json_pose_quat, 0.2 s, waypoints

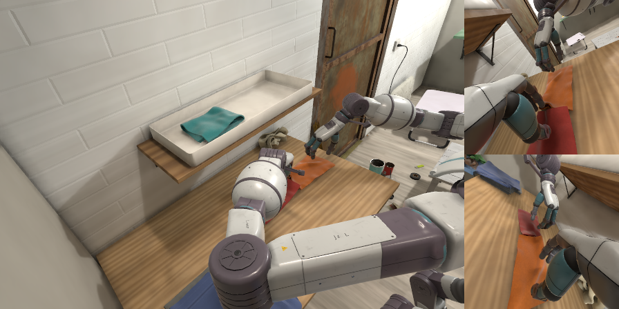R 663 -13 89, 9 8 -99, 29 95 11, 63, tips 21 16 153, 30 99 155, 6 100 155. L 649 211 83, 11 -9 -99, -60 79 -14, 44, tips 21 -26 153, 30 -90 154, 6 -90 154. Base. Camera 48 755 844, 70 -36 -61, -53 -84 -11
{"right": {"position": [0.663, -0.013, 0.089], "rotation": [0.041, 0.149, 0.987, 0.047], "gripper": 0.063, "thumb": [0.021, 0.016, 0.153], "index": [0.030, 0.099, 0.155], "middle": [0.006, 0.100, 0.155]}, "left": {"position": [0.649, 0.211, 0.083], "rotation": [0.035, -0.317, 0.946, -0.061], "gripper": 0.044, "thumb": [0.021, -0.026, 0.153], "index": [0.030, -0.090, 0.154], "middle": [0.006, -0.090, 0.154]}, "base": [0.000, 0.000, 0.000]}

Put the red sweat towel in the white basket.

{"right": {"position": [0.667, 0.011, 0.078], "rotation": [0.054, 0.075, 0.995, 0.043], "gripper": 0.066, "thumb": [0.022, 0.015, 0.153], "index": [0.030, 0.101, 0.155], "middle": [0.006, 0.101, 0.155]}, "left": {"position": [0.645, 0.237, 0.075], "rotation": [0.052, -0.245, 0.967, -0.049], "gripper": 0.049, "thumb": [0.021, -0.023, 0.153], "index": [0.030, -0.092, 0.154], "middle": [0.006, -0.092, 0.154]}}
